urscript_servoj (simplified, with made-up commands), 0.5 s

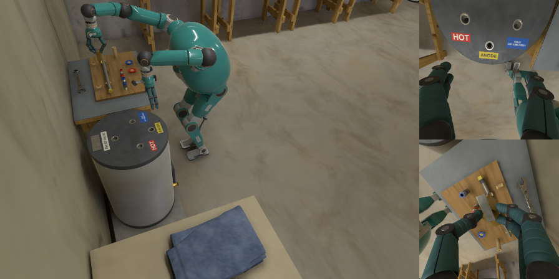R joints 138 38 -78 51 106 -107 72, 602 -64 1082, 1 0 -100, 89 -45 1, 20, tips 0 -19 144, 12 19 146, -12 18 146. L joints 29 127 5 99 -55 90 -72, 424 428 1029, 0 0 -100, 0 -100 0, 126, tips 0 75 145, 12 -74 147, -12 -74 147. Torso joints 378. Base. Camera 661 1650 2001, -30 -62 -73, -91 41 3
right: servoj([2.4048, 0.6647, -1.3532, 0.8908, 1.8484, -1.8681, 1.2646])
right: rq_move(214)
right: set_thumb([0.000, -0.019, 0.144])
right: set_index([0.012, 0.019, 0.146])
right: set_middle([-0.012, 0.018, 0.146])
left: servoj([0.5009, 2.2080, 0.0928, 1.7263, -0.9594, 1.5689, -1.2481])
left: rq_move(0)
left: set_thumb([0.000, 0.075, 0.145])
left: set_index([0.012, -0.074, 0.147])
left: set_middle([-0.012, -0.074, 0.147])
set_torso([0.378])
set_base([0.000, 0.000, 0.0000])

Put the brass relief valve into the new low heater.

right: servoj([2.4060, 0.6649, -1.3530, 0.8903, 1.8485, -1.8695, 1.2644])
right: rq_move(244)
right: set_thumb([0.000, 0.009, 0.130])
right: set_index([0.012, -0.005, 0.136])
right: set_middle([-0.012, -0.005, 0.136])
set_base([0.006, 0.078, 0.0270])
